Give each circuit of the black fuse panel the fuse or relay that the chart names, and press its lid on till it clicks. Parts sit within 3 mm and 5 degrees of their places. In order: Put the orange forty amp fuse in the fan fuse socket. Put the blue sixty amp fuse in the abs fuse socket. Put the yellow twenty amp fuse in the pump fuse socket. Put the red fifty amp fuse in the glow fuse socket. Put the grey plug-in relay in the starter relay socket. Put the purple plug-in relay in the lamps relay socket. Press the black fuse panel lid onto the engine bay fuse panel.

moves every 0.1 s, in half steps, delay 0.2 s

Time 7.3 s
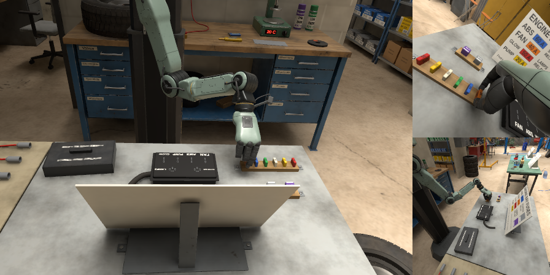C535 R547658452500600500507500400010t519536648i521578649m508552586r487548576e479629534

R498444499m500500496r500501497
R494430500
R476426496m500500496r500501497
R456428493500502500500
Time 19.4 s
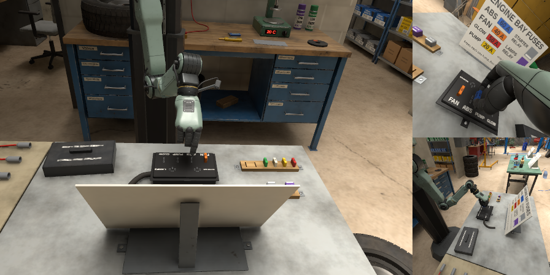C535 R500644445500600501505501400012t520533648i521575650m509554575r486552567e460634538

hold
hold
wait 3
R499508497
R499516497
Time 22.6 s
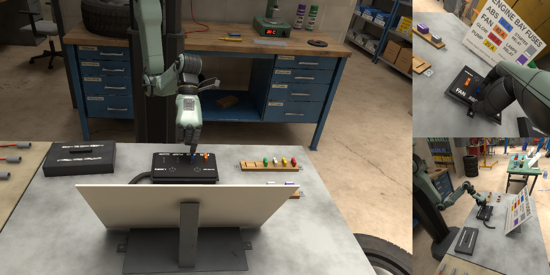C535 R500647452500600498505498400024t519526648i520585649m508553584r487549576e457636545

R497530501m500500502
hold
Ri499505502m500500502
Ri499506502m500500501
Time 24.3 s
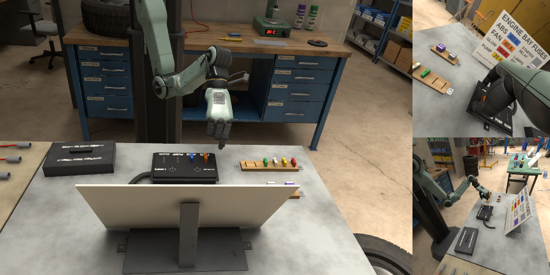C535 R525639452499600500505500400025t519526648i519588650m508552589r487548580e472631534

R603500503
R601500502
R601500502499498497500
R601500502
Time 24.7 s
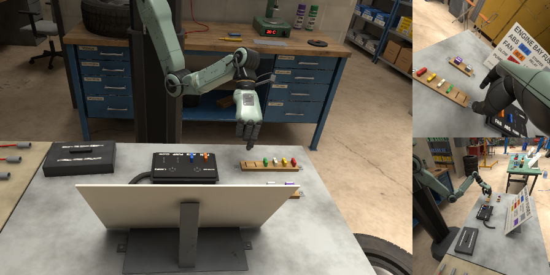C535 R548639453499600500505500400025t519526648i519588650m508552589r487548580e485626530

R597506503500498500500
R592514503
R570530501499498497500
R542540500
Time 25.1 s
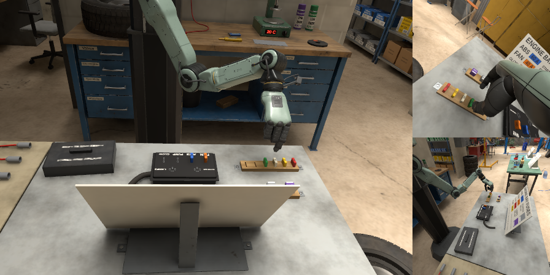C535 R570640454499600500506501400025t519526648i519588650m508552589r487548580e499617527

R517538500
R503528499
hold
R498504499
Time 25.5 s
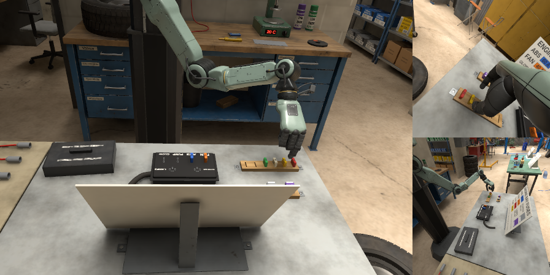C535 R582647454499600500507500400025t519526648i519588650m508552589r487548580e505613527

hold
hold
hold
hold
hold
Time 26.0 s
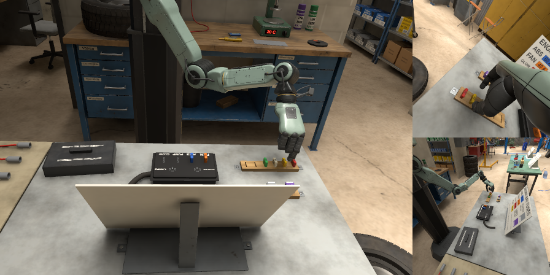C535 R581649454500600500507500400025t519526648i519588650m508552589r487548580e504614527

R498518499
R498534499
R498536499
R500528500
R498522499
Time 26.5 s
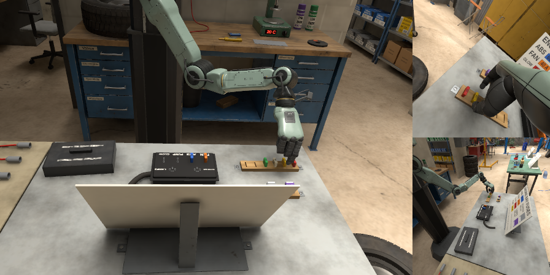C535 R581654454500600500507500400025t519526648i519587650m508552589r487548580e503615528

R500514500
R500508500
hold
hold
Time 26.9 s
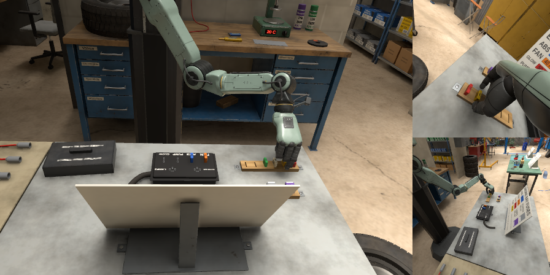C535 R581658454500600500507500400025t519526648i519587650m508552589r487548580e502615528

hold
Rt500502500i501495499
Rt500504500i501493499
Ri501494500
Rt500504500
Rt500503500i500496500
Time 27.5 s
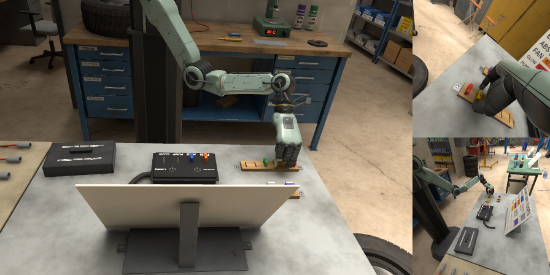C535 R581659454500600500507500400021t520527648i520583650m508552589r487548580e502616528

Rt500503500i500495500
Rt500504500i500495500
Rt500504500i501495500
Rt500503499i500496499
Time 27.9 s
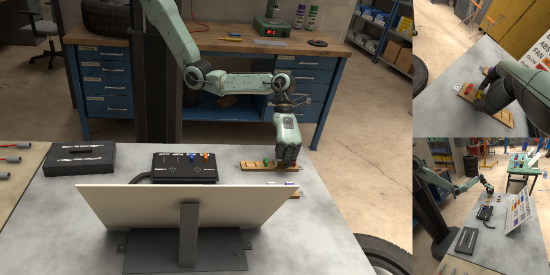C535 R581659454500600500507500400015t520531649i521578650m508552589r487548580e502616528

Rt501510497i502489496m500500497r500500497
Rt501517495i502483494m500500496r500500496
Rt502519495i503483495
R500488500m500500496r500500497
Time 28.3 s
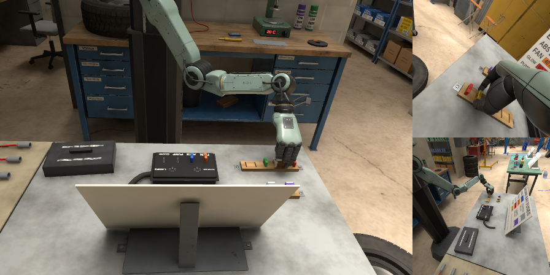C535 R581658454500600500507500400013t520532648i521576650m508553589r487548579e502616528

R500468500m500500496r500500497
R497446501i502483494m500500496r500500497
R494426500m500500496r500501497
R475420498m500500496r500501497
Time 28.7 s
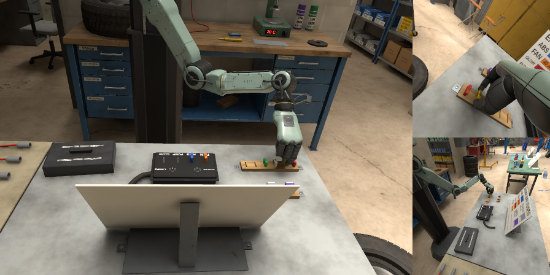C535 R581655454500600500507500400012t520533648i521576650m508553583r487549574e502615528

R449424494
R422444491502502501500m500500497r500501497
R404472489
R394492488m500501498r500501498
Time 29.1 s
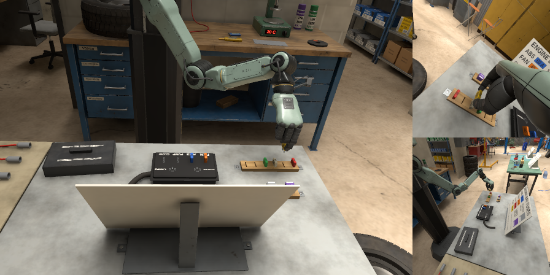C535 R576639454500600499507499400012t520533648i521575650m508553579r487550570e502615526

R391500489
R391500489501502503500
R391502489
R391502489
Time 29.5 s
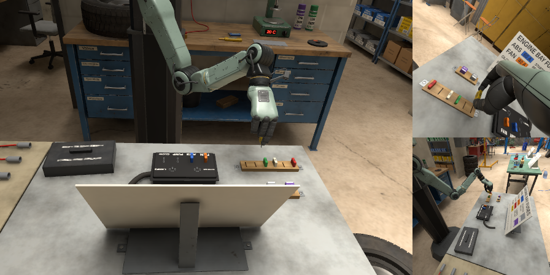C535 R553635451501600500507500400012t520533648i521575650m508554576r486551568e490622527

R392502487
R392502487
R393502490499502502500
R393500490
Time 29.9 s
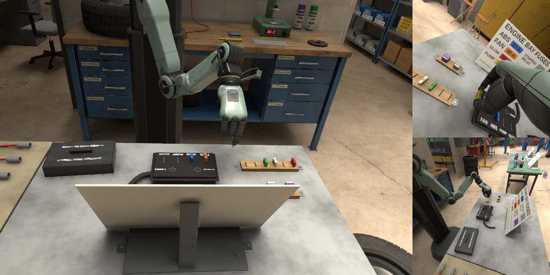C535 R530635448501600500506500400012t520533648i521575650m508554576r486551568e476629529

R393500490
R396506488
R402518488
R424530492
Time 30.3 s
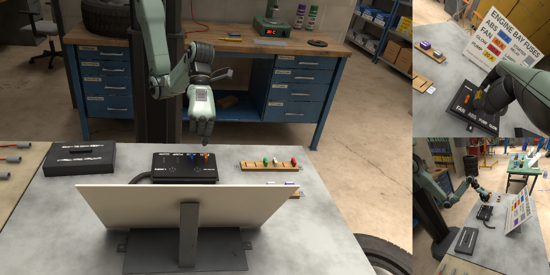C535 R506635446501600500505499400012t520533648i521575650m508554576r486551568e465632533

R453542496
R479544499
R494532500
R500518500
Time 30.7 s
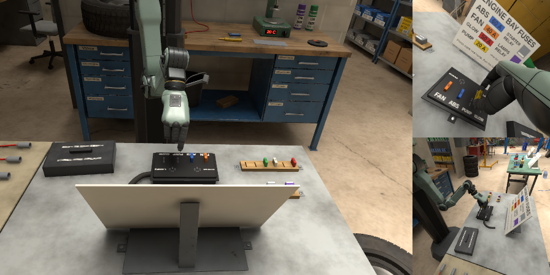C535 R489641444500600500505500400012t520533648i521575650m508554576r486551568e457635538

hold
hold
hold
hold
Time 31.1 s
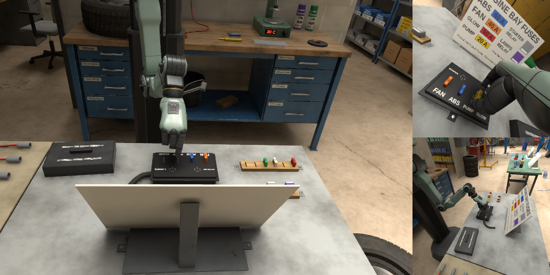C535 R488646444500600500505500400012t520533648i521575650m508554576r486551568e455636541

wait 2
R500508500
R500516500
R500516500
R501510498
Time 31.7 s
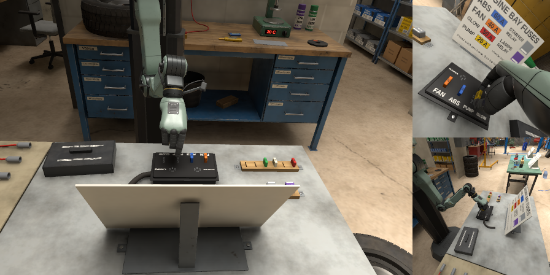C535 R488647444500600500505500400012t520533648i521575650m508554576r486551568e455636541

R501510498
R500512500
hold
hold
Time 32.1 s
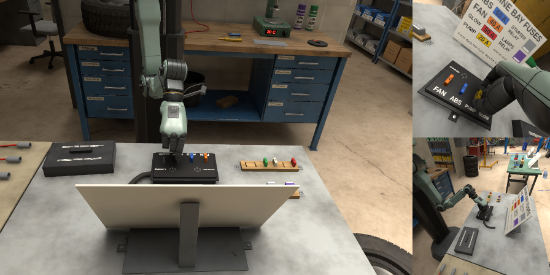C535 R488649444500600500505500400012t520533648i521575649m508554576r486551568e455636542

hold
R500510500
R500516500
R500516500
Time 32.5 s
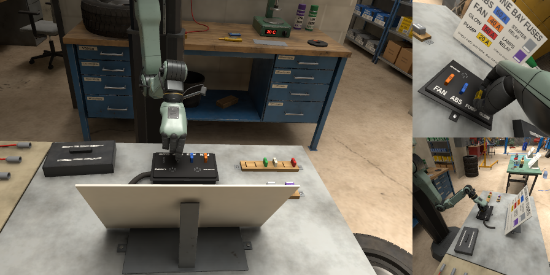C535 R488650444500600500505500400012t520533648i521575649m508554576r486551568e455636543

hold
hold
R500508500t501509498i501492498
R500504500t500501500i500500501
R500502500t500499500i500501500
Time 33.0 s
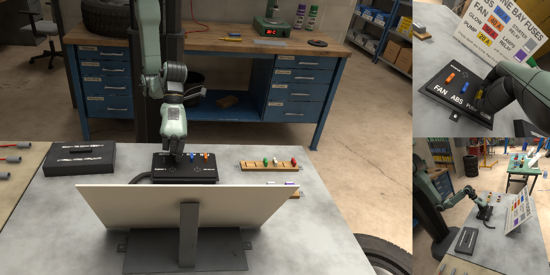C535 R488651444500600499505499400012t520533648i521575649m508554576r486551568e454636544

R498498499
R498478499t500499500i500500499
R501460504i500501500
R500468530t500496500i499505500m500500501r500500501
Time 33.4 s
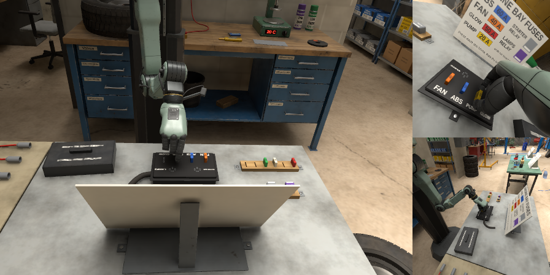C535 R488650444500600500505500400016t519531649i521577650m508554576r486551568e454636543

R499488551t500495500i499508500m500500502r500498506
R499508540i499507500m500498509r500499506
R499522515m500498509r500499507
R500526500i500502500m500499509r500499506
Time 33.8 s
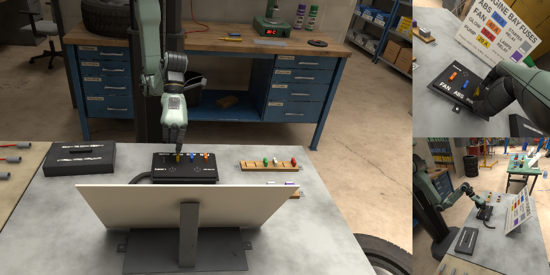C535 R488645451500600499505499400022t519527649i520583649m508554578r487549571e454637545

R499526497m500500503r500499505
R497530501i499503501m500500503
R499530504m499501502
R499526502i499504502
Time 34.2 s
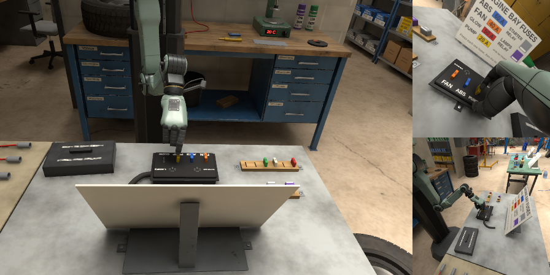C535 R488648451500600497505497400023t519526648i520584649m508552587r487548579e453637549

Ri499505502m500501501
Ri499506502
Ri499507502
R498522499i499508501
R500506500i499509501
R501486498
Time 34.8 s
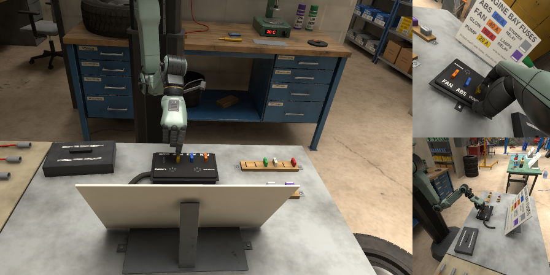C535 R488648451501600496505496400023t519526648i520583650m508552589r487548579e452637550

R506470494i499507501
R518460498i500498500
R542466502i500495499
R567474503
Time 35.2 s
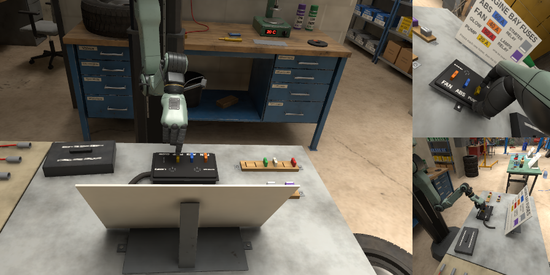C535 R489645451500600499505499400027t519526648i519592651m508553589r487548579e454637546

R586488503
R597496503i500499500
R599500503
R599498503
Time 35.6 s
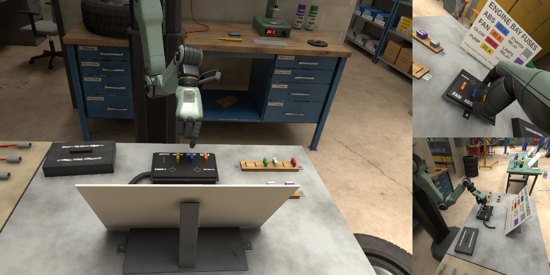C535 R502639452500600500505500400025t519526648i519588650m508553589r487548579e461635540

R599498503501498498500
R599500503
R599502503
R599500503
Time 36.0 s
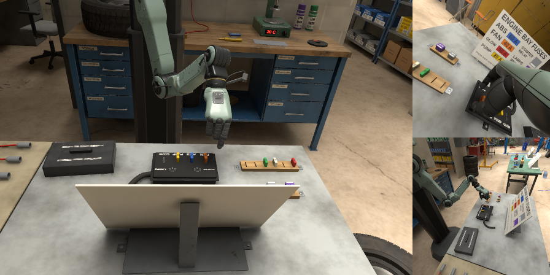C535 R524639453499600500505500400025t519526648i519587650m508553589r487548579e472631534

R599498503
R599500503
R599500503499498497500
R599500503
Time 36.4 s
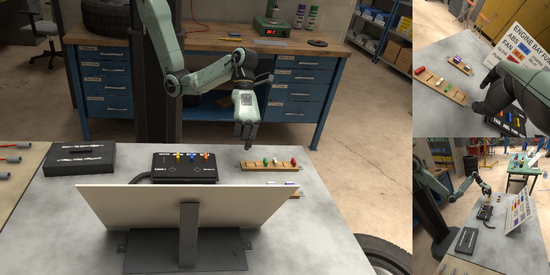C535 R546639453499600500506500400025t519526648i519587650m508553589r487548579e484626530

R597498503
R597500503500498500500
R597508503
R590516503499498497500
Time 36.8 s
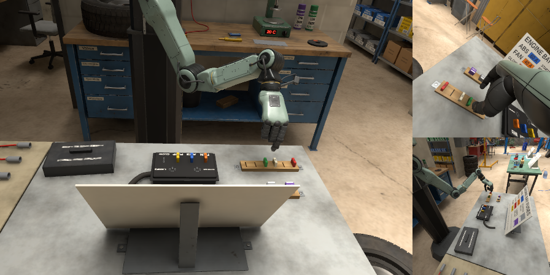C535 R568639454499600500506500400025t519526648i519587650m508553589r487548579e498618527

R567528503
R540540501
R517538500
R503528499
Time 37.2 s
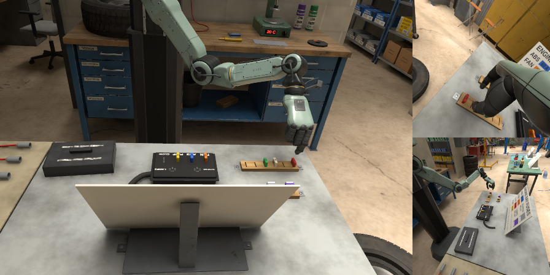C535 R588643455499600500507500400025t519526648i519587650m508553589r487548579e510609526

hold
R498504499
R498500499
hold
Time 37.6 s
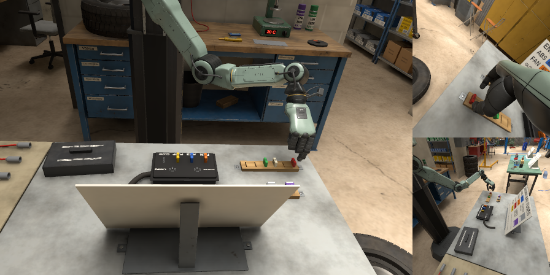C535 R590649455500600500507500400025t519526648i519587650m508553589r487548579e510609526

hold
hold
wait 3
R500516500
R498532499500502500500
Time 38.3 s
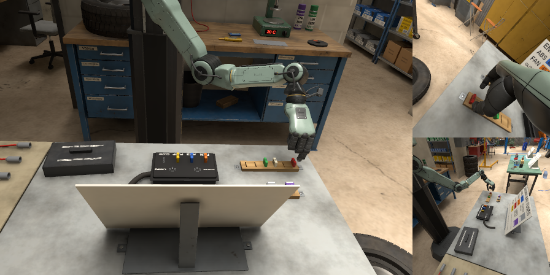C535 R590649455500600500508500400025t519526648i519587650m508553589r487548579e510609526

R498536499
R500530500
R500522500
R500514500
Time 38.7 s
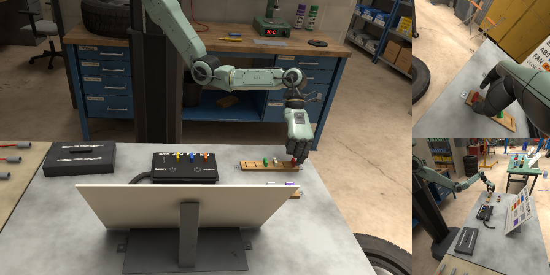C535 R590655455500600500507500400025t519526648i519587650m508553589r487548579e509610526

R500506500
hold
hold
Rt500501500i500498500
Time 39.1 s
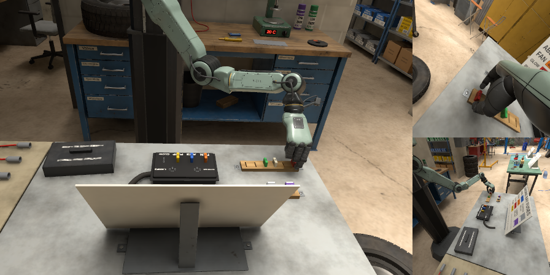C535 R590658455500600500507500400025t519526648i519587650m508553589r487548579e509610527

Rt500504500i500495500
hold
Rt500504500i501495500
Rt500504500i501495500
Ri501495500
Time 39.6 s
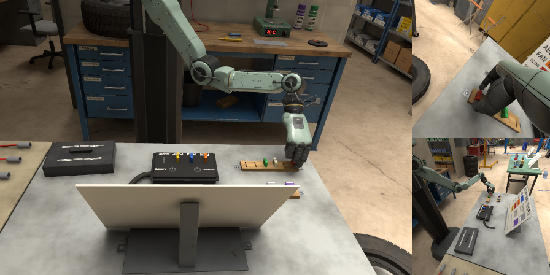C535 R590658455500600500507500400020t519529648i520583650m508553589r487548579e509610527

Rt500504500i500495500
Rt500504500i500495500
Rt500502499i500497499
Rt501509498i502491497m500500498r500500498
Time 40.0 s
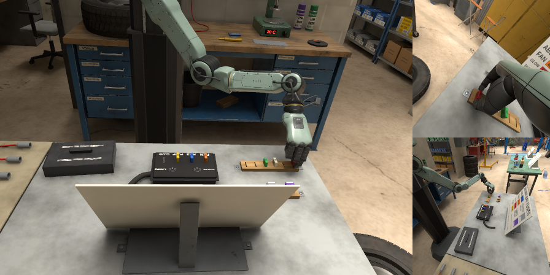C535 R590658455500600500507500400014t519532649i521578650m508553589r487548579e509610527

Rt501516496i502484495m500500496r500500496
Rt502519495i503483495
R500498500i503483495m500500496r500500496
R500480500t502519495i503483495m500500496r500500497
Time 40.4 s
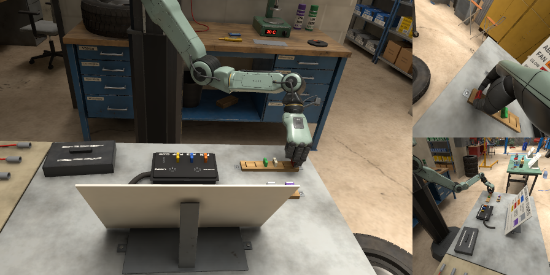C535 R590658455500600500507500400012t519533648i521576650m508553586r487548576e509610527

R498458499m500500496r500500497
R496436501m500500496r500501497
R489422500
R467420497t502518495i502482494m500500496r500501497
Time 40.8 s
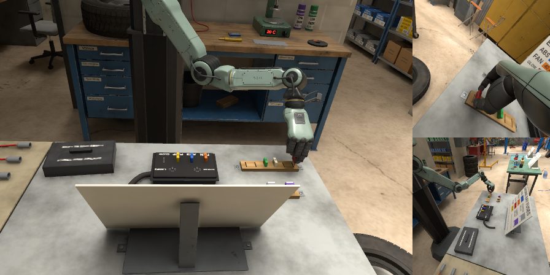C535 R590652455500600500507500400011t519534648i522576650m508553582r487548572e509610526

R441430494
R416456491m500501497r500501498
R400482490
R394496488r500502499
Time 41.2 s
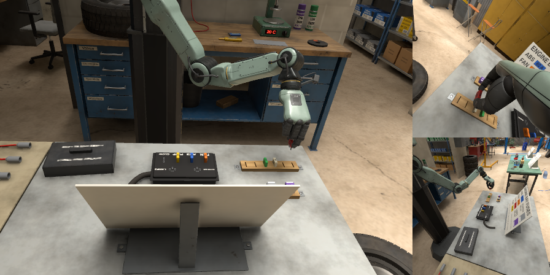C535 R580636454501600499507499400011t519534648i521576650m508553577r487550569e507611526

R396500488
R395502490501502503500
R393502490
R393502490
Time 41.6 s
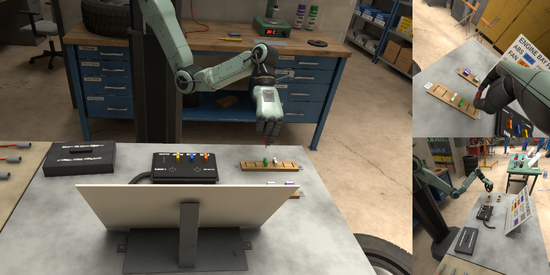C535 R558634451501600500507499400012t519534648i521576650m508554576r486552568e494620527

R395502490
R396502488
R396502488
R396500488
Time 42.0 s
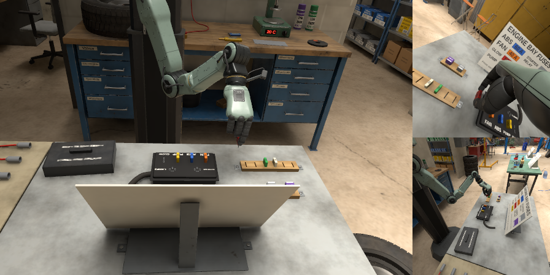C535 R534635449501600500506500400012t519534648i521576650m508554576r486552568e480627529

R397500491500502500500
R397500491
R396502488501502503500
R396502488
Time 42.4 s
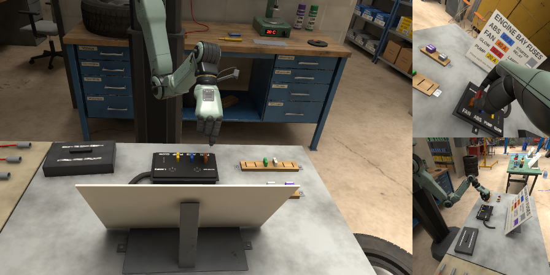C535 R511635447501600500506500400012t519534648i521576650m508554576r486552568e468631532

R398502489
R403510491
R413522492
R441536494
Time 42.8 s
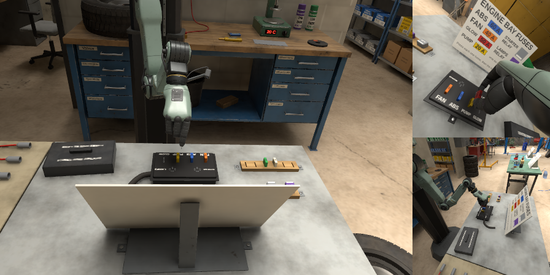C535 R488635444501600500505500400012t519534648i521576650m508554576r486552568e459634534

R469544497
R488538498
R498524499
R500510500
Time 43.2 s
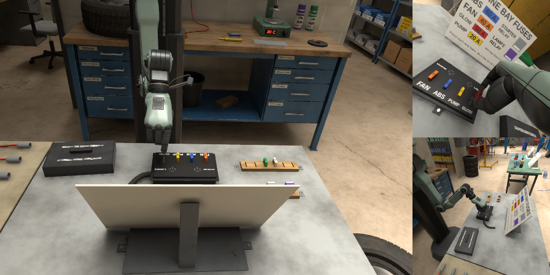C535 R477643443500600501505501400012t519534648i521576650m508554576r486552568e453636540

hold
hold
hold
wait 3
R501510503
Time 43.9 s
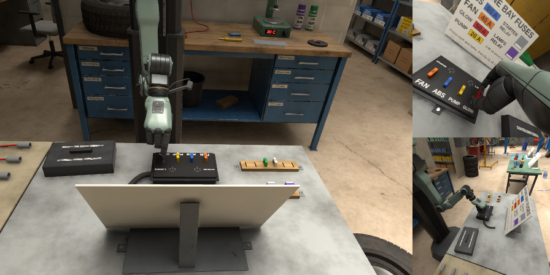C535 R477645443500600500505500400012t519534648i521576650m508554576r486552568e452636542

R501518503
R499516502
R499512502
R500512500
